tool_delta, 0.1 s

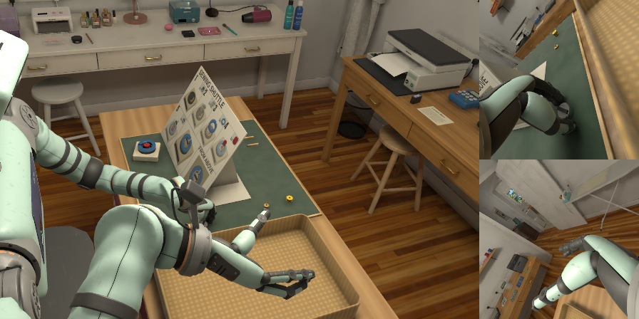R 99 454 393, 74 13 65, 57 38 -73, 81, tips 13 -10 103, 18 89 104, 3 90 105. L -26 953 891, 0 100 1, -67 0 -74, 38, tips 13 -14 105, 17 -65 106, 4 -65 105. Base. Camera 979, 5 62 78, 100 -8 0

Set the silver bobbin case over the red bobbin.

R500500500 L500500500500500500482t500489500i500512500m500510500 B500500500
